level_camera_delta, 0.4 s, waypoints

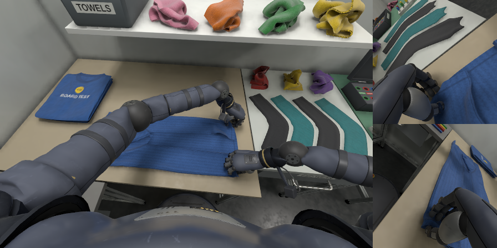R 192 583 149, -6 100 1, -99 -6 10, 17, tips 15 30 125, 21 61 126, 4 62 125, -12 62 122, -28 64 109. L 214 583 371, -5 100 2, -99 -6 10, 17, tips 15 -30 125, 21 -63 126, 4 -62 124, -13 -60 122, -28 -64 109. Base. Head 3 57. Camera 600, 0 84 54, 100 0 0

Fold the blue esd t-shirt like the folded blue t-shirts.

R494502501500500500483t500510499i500490499m500492500r500492500l500492500 L494504501499500500483t500492499i500510499m500505501r500510499l500508500 B500500500
